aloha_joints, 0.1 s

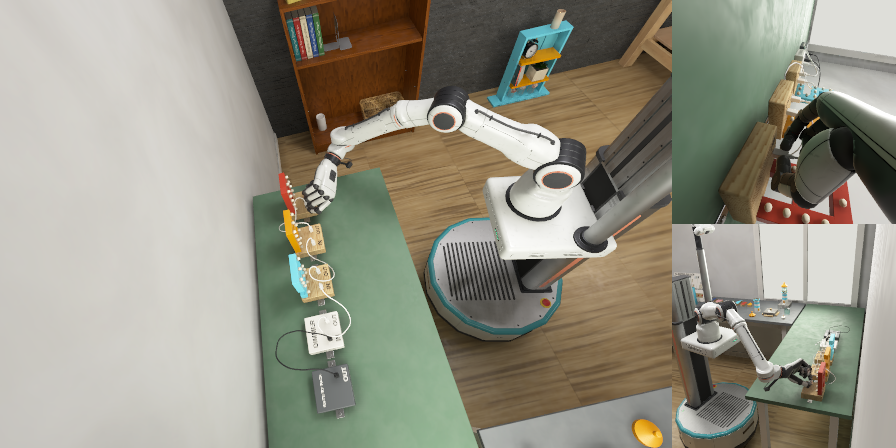R joints 22 64 63 -78 -84 13, 860 -58 834, 82 29 -49, -30 95 6, 0, tips 24 52 154, 27 81 157, 9 63 89, -14 60 80, -31 59 72. Torso joints 478. Base. Camera 600 609 1818, 12 -50 -86, -99 -2 -12
[0.383, 1.115, 1.098, -1.354, -1.467, 0.219, 0.00, 0.024, 0.052, 0.154, 0.027, 0.081, 0.157, 0.009, 0.063, 0.089, -0.014, 0.060, 0.080, -0.031, 0.059, 0.072, 0.478, 0.000, 0.000, 0.000]

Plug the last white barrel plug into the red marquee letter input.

[0.382, 1.113, 1.102, -1.354, -1.465, 0.217, 0.01, 0.024, 0.050, 0.154, 0.027, 0.083, 0.157, 0.009, 0.064, 0.089, -0.014, 0.060, 0.079, -0.030, 0.059, 0.072, 0.478, 0.000, 0.000, 0.000]
